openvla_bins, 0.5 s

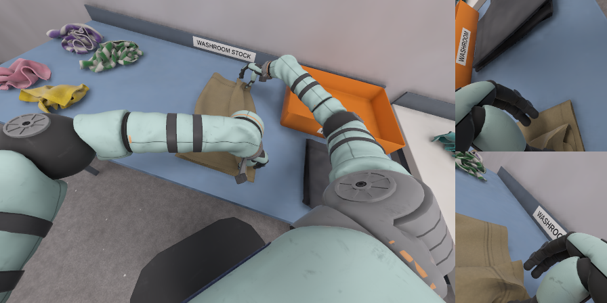R 76 -323 695, -45 35 82, -45 -89 13, 40, tips 13 13 105, 18 66 106, 3 65 105. L 65 46 480, -32 42 85, -93 5 -38, 40, tips 13 -13 105, 18 -66 105, 4 -66 105. Base. Head -29 49. Camera 1276, 10 -50 -86

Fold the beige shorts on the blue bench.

139 117 105 120 147 120 125 128 128 128 128 128 128 128 128 128 134 118 106 130 131 110 126 128 128 128 128 128 128 128 128 128 128 128 128 128 128
